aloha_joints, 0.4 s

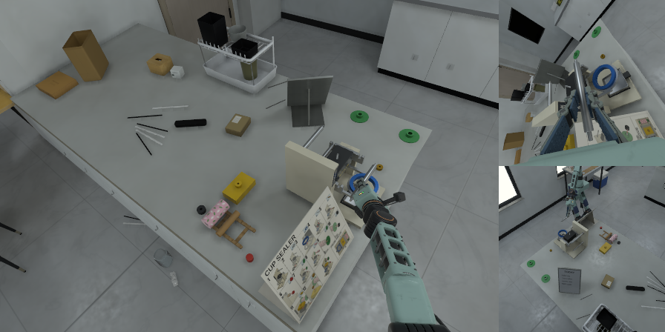R joints 47 37 -12 88 112 1 122, 453 -661 329, 41 -73 -54, -79 1 -61, 17. Torso joints 371. Base. Camera 315 -6 1243, 45 -43 -78, -78 -61 -11
[0.829, 0.638, -0.212, 1.528, 1.962, 0.016, 2.131, 0.12, 0.371, 0.000, 0.000, 0.000]

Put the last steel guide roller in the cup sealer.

[0.884, 0.942, -0.254, 1.183, 2.044, 0.159, 2.210, 0.00, 0.371, 0.000, 0.000, 0.000]
